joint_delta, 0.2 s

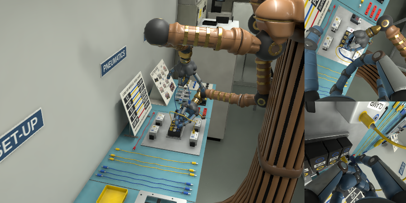R joints 14 -18 8 103 59 -81 -89, 478 -173 109, 41 72 -56, 28 48 83, 0, tips 0 24 141, 13 0 180, 0 -22 103, -14 0 180. L joints 19 97 -110 124 -103 48 1, 458 -144 414, 0 -38 -92, -31 -88 36, 0, tips 0 7 163, 115 0 177, 0 -8 163, -116 0 177. Torso joints 655. Base. Camera 252 1447 1071, 22 -87 -44, -97 -26 2

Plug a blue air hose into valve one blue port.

R501500501497503500497500t500513478i483500490m500498504r518500490 L500499499499499500500500t500480481i501500500m500529470r500500500 B500500500
